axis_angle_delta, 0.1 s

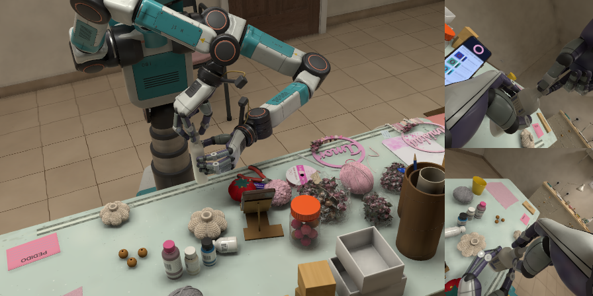R 503 -3 227, -1 -1 -100, 16 -99 1, 19, tips 8 28 121, 25 58 122, 6 67 123, -8 29 65, -17 31 56. L 501 1 163, -9 -100 0, -100 9 -1, 46, tips 15 -14 122, 20 -76 123, 4 -76 123, -12 -76 119, -28 -73 108. Camera 1444 -207 876, -78 22 -59, 33 94 -8

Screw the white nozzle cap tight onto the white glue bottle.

right position: -0.1 0.1 0.0; rotation: 0.34 0.07 0.94 0.1; gripper: 3.3; thumb: 0.5 -0.5 0.1; index: -0.1 1.5 0.1; middle: 0.0 0.8 -0.1; ring: 0.0 0.1 0.5; little: 0.0 0.0 0.8
left position: 0.0 0.2 0.0; rotation: -0.07 0.83 0.55 0.4; gripper: 3.1; thumb: 0.4 -3.3 -1.1; index: 0.0 1.9 -0.3; middle: 0.0 1.2 -0.3; ring: 0.0 0.4 -0.1; little: 0.0 0.2 0.0
